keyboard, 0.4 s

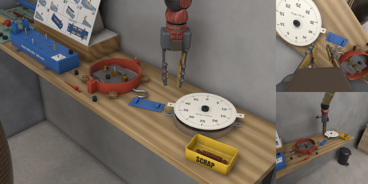R 115 622 1029, -1 100 0, -100 -1 -3, 33. Camera 723, 0 55 84, 100 0 0

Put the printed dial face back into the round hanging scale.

> d66 f1 s60 e13
